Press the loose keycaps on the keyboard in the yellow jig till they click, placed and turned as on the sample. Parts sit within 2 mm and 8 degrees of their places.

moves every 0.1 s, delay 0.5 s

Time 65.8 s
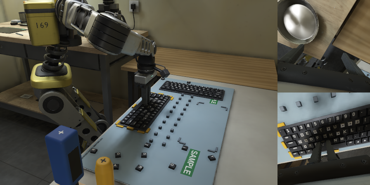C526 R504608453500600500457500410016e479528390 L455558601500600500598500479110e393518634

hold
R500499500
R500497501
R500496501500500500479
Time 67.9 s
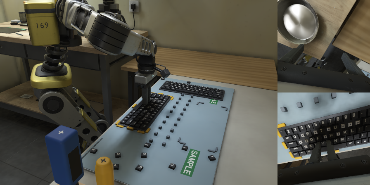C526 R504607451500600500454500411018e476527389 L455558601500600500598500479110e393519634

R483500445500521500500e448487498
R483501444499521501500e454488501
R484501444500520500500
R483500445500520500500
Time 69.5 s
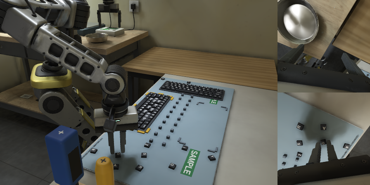C526 R481608378500600500401500483018e422513384 L455558601500600500598500479110e393519634

R500508501
hold
hold
R500500500
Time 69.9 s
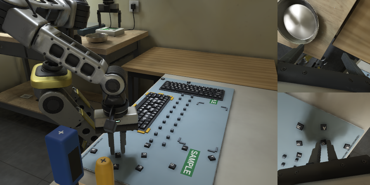C526 R482610378500600500402500482018e423514384 L455558601500600500598500479110e393519634

R500500500500500500497
hold
hold
hold
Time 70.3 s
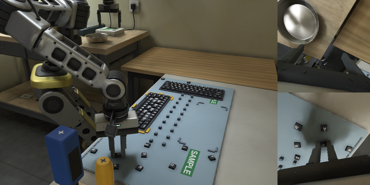C526 R482612379500600500402500482018e424514384 L455558601500600500598500479110e393519634

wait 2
R500491500
R501484502
R504486513500503500500
R509493526500507500500e502501499
R515498540500510500500e512505496
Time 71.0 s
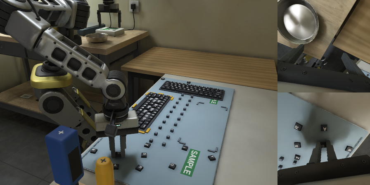C526 R482612379500600500402500482016e424514384 L455558601500600500598500479110e393519634

R518500549500513500500e520505494
R519500552500514500500e528508494
R519500552500514500500e531511494
R520500553501514500500
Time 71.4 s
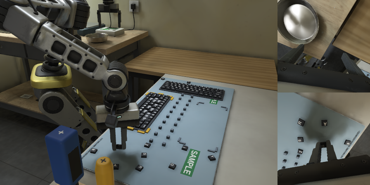C526 R484607384500600500401500487016e423513384 L455558601500600500598500479110e393518634

R519500553501514500500
R519500552500514500500
R519500552500514500500
R519500553500514500500
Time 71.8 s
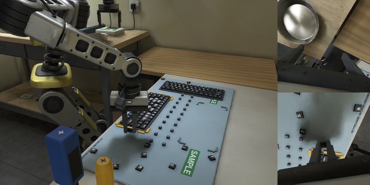C526 R492607406500600499400500507016e434516382 L455558601500600500598500479110e393518634

R518500551500513500500
R516503542501511500500
R512505531501509500500
R506504517
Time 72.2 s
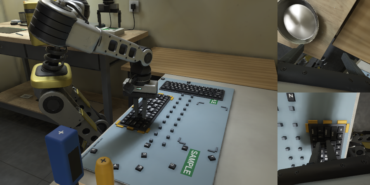C526 R500607429500600500404500527016e455522382 L455558601500600500598500479110e393518634

R502501505500501499500
R500500500
hold
hold
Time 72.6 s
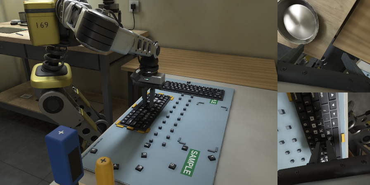C526 R507608448499600500410499543016e476527389 L455558601500600500598500479110e393518634

R500503499500501500500
R500505498500501500505
hold
hold
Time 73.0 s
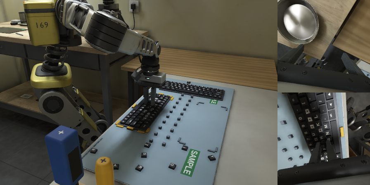C526 R508608449500600500410500543016e477527389 L455558601500600500598500479110e393518634

hold
hold
R500498500
R500497500500500500479
R500497500
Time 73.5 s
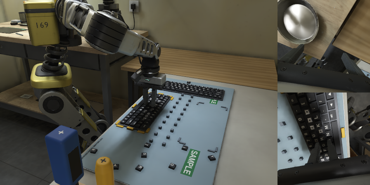C526 R508609449500600500410500544021e477527389 L455558601500600500598500479110e393518634

hold
R500500500
R500501500
R500506500
R500510500
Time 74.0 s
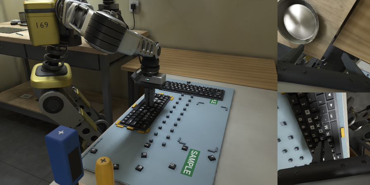C526 R508608449500600500410500544000e477527389 L455558601500600500598500479110e393518634

R499507500
hold
hold
hold
R500499500
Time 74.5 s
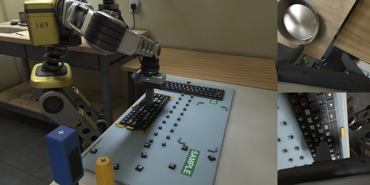C526 R508609449500600500410500544000e477527389 L455558601500600500598500479110e393518634

R500492497500500501518
R502490485
R504493469500501500500
R507497454
R509499444
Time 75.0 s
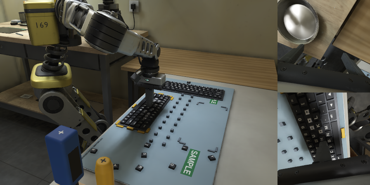C526 R508609449500600500410500544000e477527389 L455558601500600500598500479110e393518634

R509500440500501500500e464495490 Le500499500
R508500439
R509500440500501500500
R509501440500501500500
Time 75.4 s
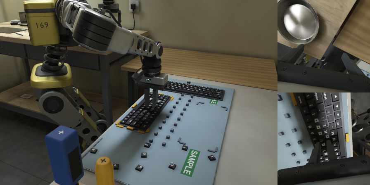C526 R510606433500600500411500545018e467524385 L455558601500600500598500479110e393518634

R509500440
R508500439499501500500e494502498
R509500439
R509501442500501500500
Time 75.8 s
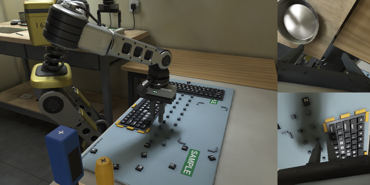C526 R513606410500600500411499547018e454522382 L455558601500600500598500479110e393518634

R507503452
R505505464
R503504480
hold
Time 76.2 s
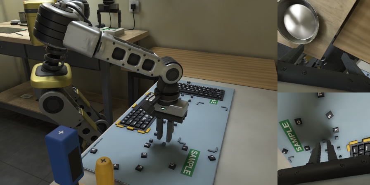C526 R517606383500600500412500548018e451522381 L455558601500600500598500479110e393518634

hold
hold
R500506500
R500510500
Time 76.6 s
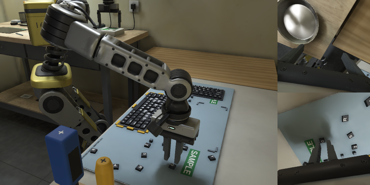C526 R519608367500600501412499548018e455523382 L455558601500600500598500479110e393518634

R500510500
R500508500
hold
hold
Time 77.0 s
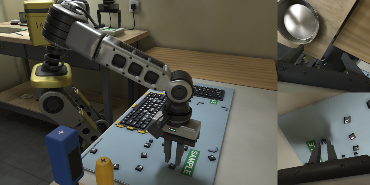C526 R519609367500600500412500548018e456523382 L455558601500600500598500479110e393518634

R500501500500500500497
hold
hold
hold
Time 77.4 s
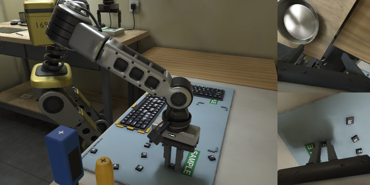C526 R519612367500600500412500548018e457523382 L455558601500600500598500479110e393518634

hold
hold
R500492500
R499484502500502500500
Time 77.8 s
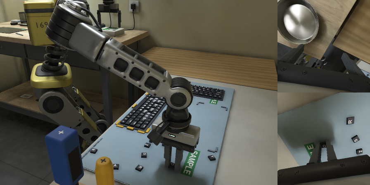C526 R519612367500600500412500548016e457523382 L455558601500600500598500479110e393518634

R496486515500510500500
R493493529500520500500e485498497
R490497543500529500500e485500498
R488499552500536500500e487500498
R487500556500539500500
R487500557500539500500
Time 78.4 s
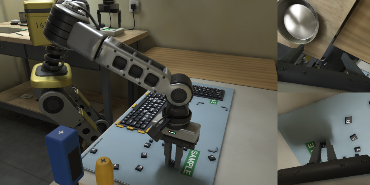C526 R519608368500600500414500551016e454522382 L455558601500600500598500479110e393518634

R486500556500539500500
R486500556501539500500
R487500557501540500500
R487501555501539500500
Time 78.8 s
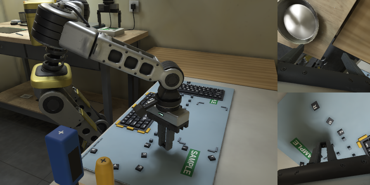C526 R514607388500600500445500584016e449522381 L455558601500600500598500479110e393518634

R489503546500532500500
R491505533500524501500
R495504518501514501500
hold
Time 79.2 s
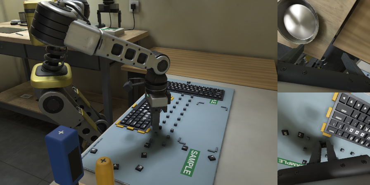C526 R508607412500600500500500600016e452521381 L455558601500600500598500479110e393518634

hold
hold
R501503500
R502505500500500500505
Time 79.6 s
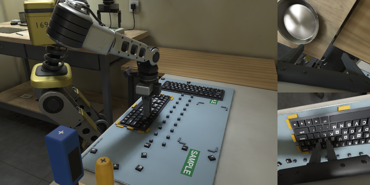C526 R504608431500600500543500590016e460523383 L455558601500600500598500479110e393518634

hold
hold
R499498500
R499497500500500500479
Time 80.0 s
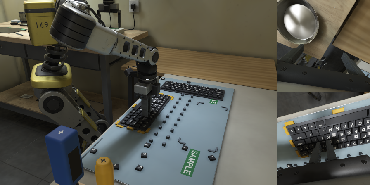C526 R504608431500600500544500590016e460523383 L455558601500600500598500479110e393518634

R500497500
hold
hold
R500501500
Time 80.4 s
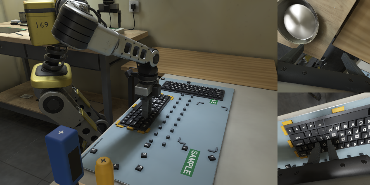C526 R504609431500600500544500590021e460523383 L455558601500600500598500479110e393518634

R500506500
R500510500
R500508500
R500507500500500500500
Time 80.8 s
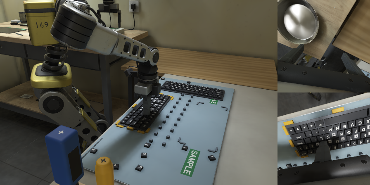C526 R504608431500600500544500590000e460523383 L455558601500600500598500479110e393518634

hold
hold
R500499500
R500492497500499500518e493501498
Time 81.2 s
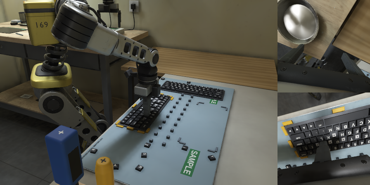C526 R504609431500600500544500590000e461523383 L455558601500600500598500479110e393518634

R499490485500497500500e482500495
R498493471500494500500e474497494
R497498456501491500500e466495495
R497500446500489500500
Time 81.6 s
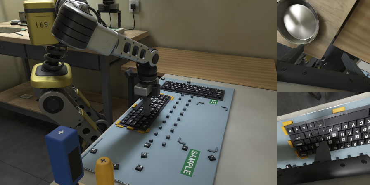C526 R504609431500600500544500590000e460523383 L455558601500600500598500479110e393518634

R496500443500488500500
R496500443500488500500
R496500442500488500500
R496501443499488500500e486499501
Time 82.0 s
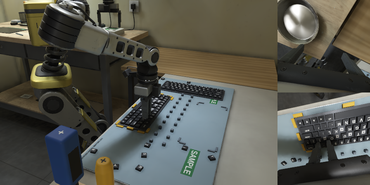C526 R504606419500600500536500593018e450522381 L455558601500600500598500479110e393518634

R497503453499489500500e492504500
R498505466500492500500e497503500
R499504481
hold
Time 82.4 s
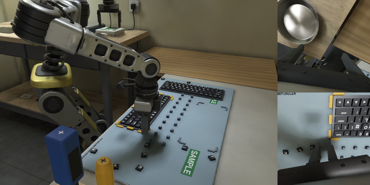C526 R501606391500600501517500599018e439519381 L455558601500600500598500479110e393518634

hold
hold
R500505500
R499509501
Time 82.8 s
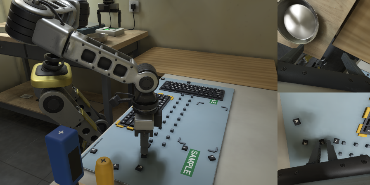C526 R500608378500600501507499600018e437520381 L455558601500600500598500479110e393518634

R500510501
R500508500
R500504500
R500501500500499500500
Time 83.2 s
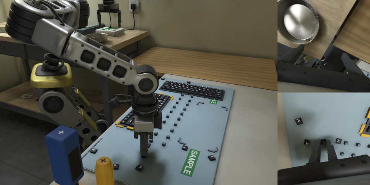C526 R500609378500600500507500600018e437520381 L455558601500600500598500479110e393518634

hold
R500500500500500500497
hold
hold
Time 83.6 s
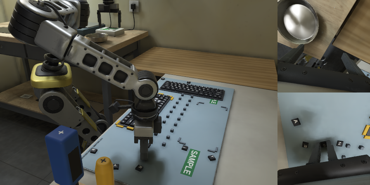C526 R500612378500600500508500600018e438520381 L455558601500600500598500479110e393518634

hold
hold
hold
R500492500
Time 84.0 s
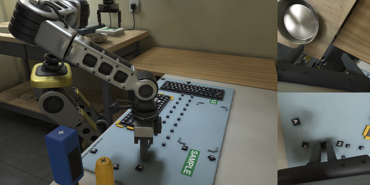C526 R500612378500600500507500600016e438520381 L455558601500600500598500479110e393518634

R500484503
R502486516500502500500
R505493531500504500500
R508498547500506500500e509503499
R509499558500508500500e516504499
R510499562500508500500e526505500
R510500562500508500500e532507501
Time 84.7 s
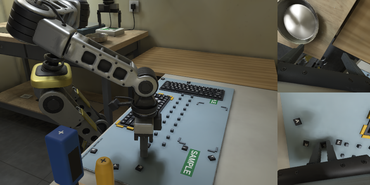C526 R500607381500600500508500600016e437519381 L455558601500600500598500479110e393518634

R510500562500509500500
R510500562501509500500
R509501562501508500500
R509501562500508500500
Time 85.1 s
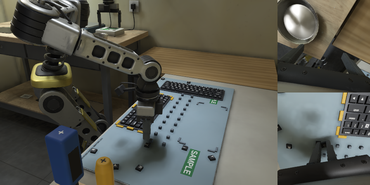C526 R504607405500600500518500598016e444520381 L455558601500600500598500479110e393518634

R510500562500509500500
R510500560501509500500
R507503550501507500500e545506528
R505505537500505500500e534505525
